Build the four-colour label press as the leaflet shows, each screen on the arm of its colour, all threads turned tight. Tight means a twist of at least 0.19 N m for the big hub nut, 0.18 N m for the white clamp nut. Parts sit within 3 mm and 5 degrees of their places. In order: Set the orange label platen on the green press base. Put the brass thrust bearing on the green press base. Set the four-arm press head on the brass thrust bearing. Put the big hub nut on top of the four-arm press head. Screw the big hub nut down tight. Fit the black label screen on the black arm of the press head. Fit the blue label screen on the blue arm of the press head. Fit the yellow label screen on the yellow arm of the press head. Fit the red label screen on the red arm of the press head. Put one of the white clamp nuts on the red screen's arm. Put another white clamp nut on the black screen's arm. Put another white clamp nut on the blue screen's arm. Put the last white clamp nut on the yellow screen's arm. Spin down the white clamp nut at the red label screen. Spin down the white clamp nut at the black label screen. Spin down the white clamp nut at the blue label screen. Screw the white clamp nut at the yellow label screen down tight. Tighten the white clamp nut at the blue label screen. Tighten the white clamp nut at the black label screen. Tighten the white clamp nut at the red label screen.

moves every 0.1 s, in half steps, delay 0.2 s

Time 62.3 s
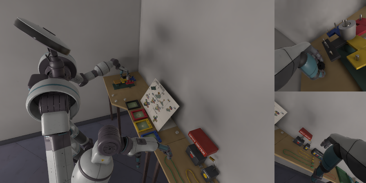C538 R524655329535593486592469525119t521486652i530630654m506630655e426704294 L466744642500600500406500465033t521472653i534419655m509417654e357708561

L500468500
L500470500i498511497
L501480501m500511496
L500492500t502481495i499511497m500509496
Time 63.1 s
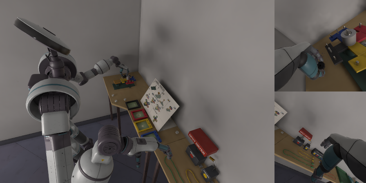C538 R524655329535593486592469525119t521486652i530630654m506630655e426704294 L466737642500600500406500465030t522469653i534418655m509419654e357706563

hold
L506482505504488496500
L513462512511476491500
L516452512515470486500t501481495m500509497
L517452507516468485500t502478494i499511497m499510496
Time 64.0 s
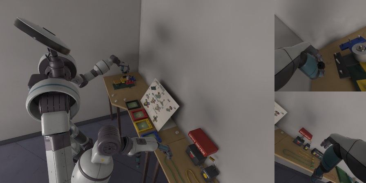C538 R524655329535593486592469525119t521486652i530630654m506630655e426704294 L470725645511598514421517441029t522469653i534419655m508419654e358713556

L527454479509466484500
L529454470506466484500
L530462460501464487500
L530468452495464490500
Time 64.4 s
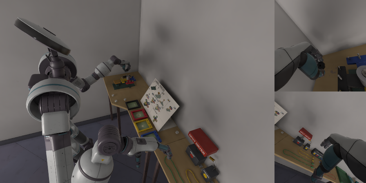C538 R524655329535593486592469525119t521486652i530630654m506630655e426704294 L476715643519595524439531427029t522469653i534419655m508419654e367720547

L527474446490464494500
L524482443486464498500
L518490444482466502500
L515492444481468507500
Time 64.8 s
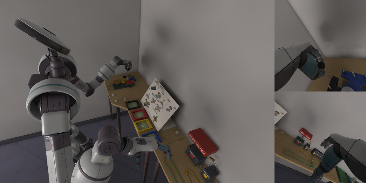C538 R524655329535593486592469525119t521486652i530630654m506630655e426704294 L481709633520595525462531413029t522469653i534419655m508419654e382725537

L508498446478468510500
L504500447478468513500
L500504449478470513500
L494506449480470514500
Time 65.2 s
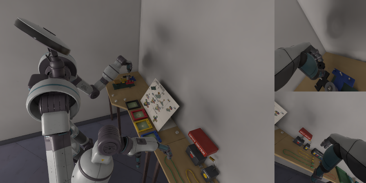C538 R524655329535593486592469525119t521486652i530630654m506630655e426704294 L483707622512598515483517403029t522469653i534419655m508419654e396724532

L487510451481470512500
L483510458484472512500
L489508474489482509500
L497504489
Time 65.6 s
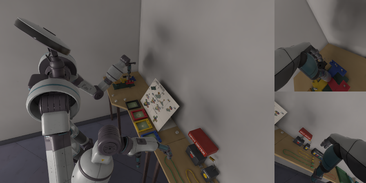C538 R524655329535593486592469525119t521486652i530630654m506630655e426704294 L481709612503600503504503400029t522469653i534419655m508419654e405723527

Lt501477494i499512497m500510497
L500502500499500501500t500482496i499509498m500508498
L500500500
Lm500509497
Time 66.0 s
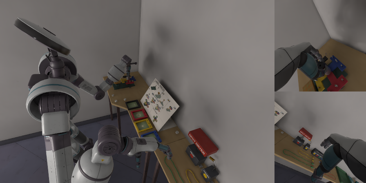C538 R524655329535593486592469525119t521486652i530630654m506630655e426704294 L480710609500600500509500400030t521469653i534418655m508419654e406722527

hold
hold
L499508499
L497516497501500501500
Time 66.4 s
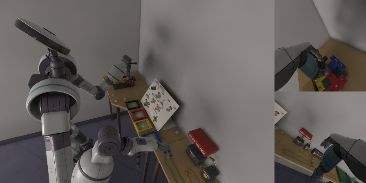C538 R524655329535593486592469525119t521486652i530630654m506630655e426704294 L480710609500600500509500400030t521469653i534418655m509418655e407722527

L497520497
L500514497
hold
L500504500
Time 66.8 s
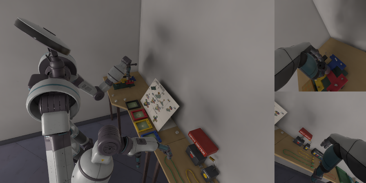C538 R524655329535593486592469525119t521486652i530630654m506630655e426704294 L479713609499600500509500400030t521469653i534418655m509418655e405724526

hold
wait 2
L500504500
L500506500
L500508500
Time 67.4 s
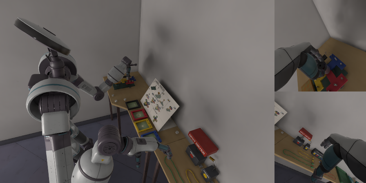C538 R524655329535593486592469525119t521486652i530630654m506630655e426704294 L479713609500600500509500400030t521469653i534418655m509418655e405724526

L500506500
Lt502482495
L500506500t503480495i498511497m500510496
Lt503477494i498512497m500511496
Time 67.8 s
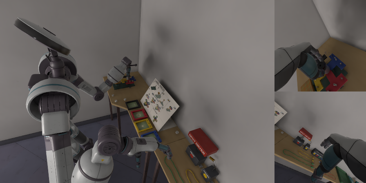C538 R524655329535593486592469525119t521486652i530630654m506630655e426704294 L479714609500600500509500400029t521468653i534418655m509419654e405724525

Lt503475493i498514496m499512495
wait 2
L500506500499546499500e453510517
L500506500497592500500
L499506501497616500500
L499506501499618499500
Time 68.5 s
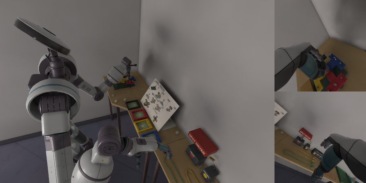C538 R524655329535593486592469525119t521486652i530630654m506630655e426704294 L480714609499600500489500401029t521468653i534418655m508420654e396725529

L500506500497620497500
L500506500496620499500
L500506500496620499500
L500506500494610498500e474452571
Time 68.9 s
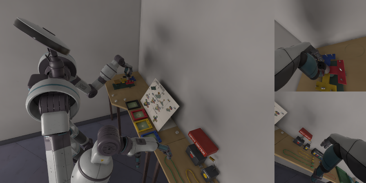C538 R523655329535593486592469525119t521486652i530630654m506630655e426704294 L480714609498600501414499450029t522468653i534418655m508420653e380722542

L499506501494572498500
L500506500496530499500
hold
L499506499500502500500
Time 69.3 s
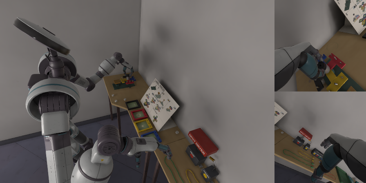C538 R523655329535593486592469525119t521486652i530630654m506630655e426704294 L480714609500600501400500500029t522468653i534418655m508420653e377715552

hold
hold
hold
Lt500487497i499507498m500505498
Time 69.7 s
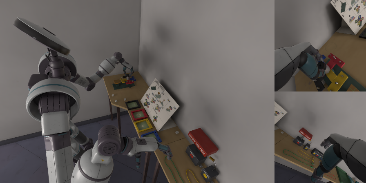C538 R524655329535593486592469525119t521486652i530630654m506630655e426704294 L480714609500600501400500501030t522469653i534418655m508420653e377715552

Lt501500500i500501500m500501500
Lt500501500i500499500m500499500
hold
Lt500501500i500499500m500499500
hold
Lt500505500i500495500m500495500
Lt500506500i499491499m500491500
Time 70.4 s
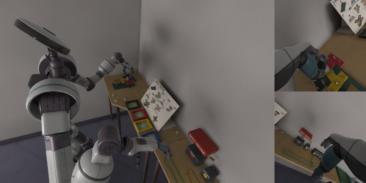C538 R524655329535593486592469525119t521486652i530630654m506630655e426704294 L479715609500600500400500501034t522471653i534416655m508417654e376715552

Lt500504500i500493499m501491500
Lt500501500i500498500m501496501
L500496500
L500486500
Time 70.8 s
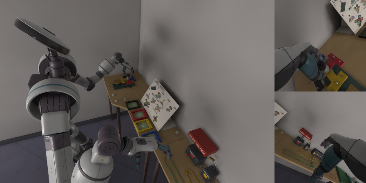C538 R524655329535593486592469525119t521486652i530630654m506630655e426704294 L479715609500600500400500501047t522476653i534408654m509408654e376715552

L500470500
L501454501
L501458501
L500476500
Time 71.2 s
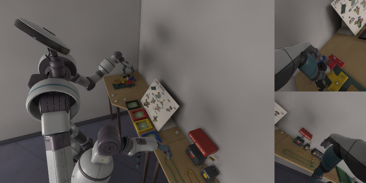C538 R524655329535593486592469525119t521486652i530630654m506630655e426704294 L479709609500600501400500501046t522475653i534409655m509409655e378713554

hold
hold
hold
hold
Lt505497501i500495500m500499500
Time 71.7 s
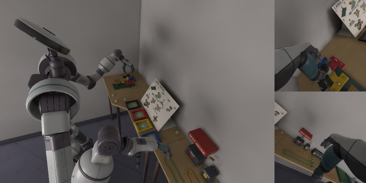C538 R524655329535593486592469525119t521486652i530630654m506630655e426704294 L479706609500600500400500501046t522475653i534409655m509409655e378712556

Lt535480498i502472499m500485503
Lt559455483i503445489m500457503
Lt557433461i503435476m498429490
Lt524425447i502447469m497426471
Lt492440454i501472478m497451471
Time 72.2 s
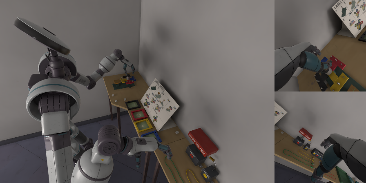C538 R524655329535593486592469525119t521486652i530630654m506630655e426704294 L479706609500600500400500501054t583433637i537354645m509362657e378712555

Lt482467476i500488489m499478482
Lt489491495i498501501m500495495
Lt497508508i491528523m499525518
Lt493526515i487568535m499583524
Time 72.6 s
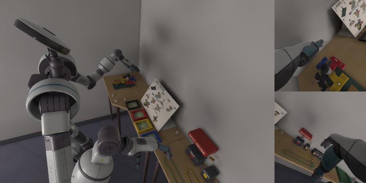C538 R524655329535593486592469525119t521486652i530630654m506630655e426704294 L479706609500600500400500501035t577375593i537326623m506314629e378712555

Lt480542513i492597525m501619485
Lt464552501i497578508m503595449
Lt466543493m503543448
Lt478527492
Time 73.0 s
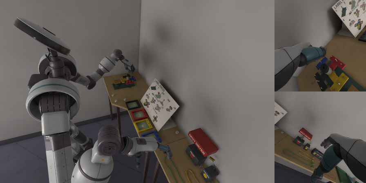C538 R524655329535593486592469525119t521486652i530630654m506630655e426704294 L479706609500600500400500501000t555416608i525421658m507436622e378712556

Lt489511495m500503491
Lt494503496m500501494
L492494491503494497500t497501498i500504499
L479482476509486490500t498501498
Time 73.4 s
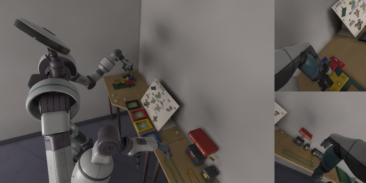C538 R524655329535593486592469525119t521486652i530630654m506630655e426704294 L479706609500600500400500501000t532444602i525434656m508446595e378712555

L465472461516480482500i501504499e457548449
L458466454520478478500i501504499
L455464452518476476500
L452462452517472478500i500502499
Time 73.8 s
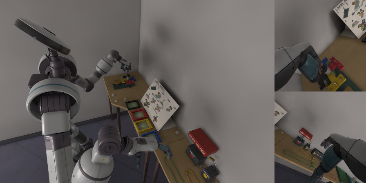C538 R524655329535593486592469525119t521486652i530630654m506630655e426704294 L474702602510599510401511489000t530445600i526438654m508446593e371720546

L446462452513470479500
L438458450509468484500i500501500e470540428
L446472473502466486500i500501500
L468504515497464489500i500501500
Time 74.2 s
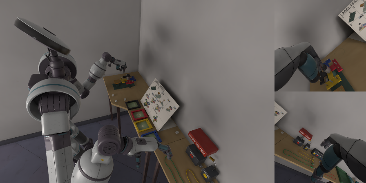C538 R524655329535593486592469525119t521486652i530630654m506630655e426704294 L463693593521595524408527471000t530445600i526440654m508446593e362729532

L499536552490464494500
L525554568486464495500
L544558571484466491500i500501500
L551560566485466490500
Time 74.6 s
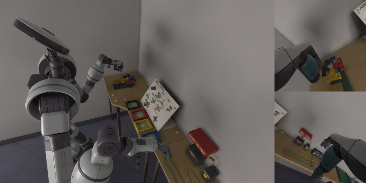C538 R523655329535593486592469525119t521486652i530630654m506630655e426704294 L461697600522595523421531447000t530445600i526440654m508446593e366733523

L547554558488468487500
L541546547492472488500
L529532534497480489500
L515518519
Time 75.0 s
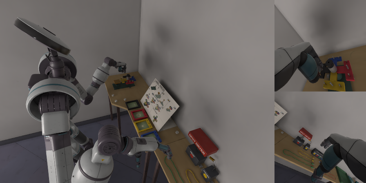C538 R524655329535593486592469525119t521486652i530630654m506630655e426704294 L470708612526595518437531429000t530446600i526440654m508446593e378734518

hold
hold
hold
hold
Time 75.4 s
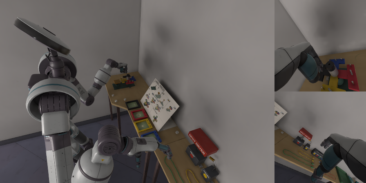C538 R523655329535593486592469525119t521486652i530630654m506630655e426704294 L472710614527594519441532426000t530446600i526440654m508446593e380734516

hold
L501510501
L500520503
L499524501
L501520501e476502506
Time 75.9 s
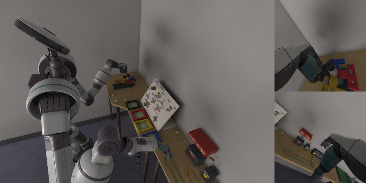C538 R524655329535593486592469525119t521486652i530630654m506630655e426704294 L472712615527594519441532426000t530446600i526440654m508446593e379735516

L526512501e482496524
L550506501e507492525
L558500492
L550502477
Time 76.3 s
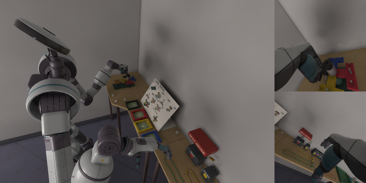C538 R523655329535593486592469525119t521486652i530630654m506630655e426704294 L477715615527594519441532426000t530446600i526440654m508446593e377734519

L532500459
L510500450e484508485
L486498453e450506499
L464500465i501504499e442506499
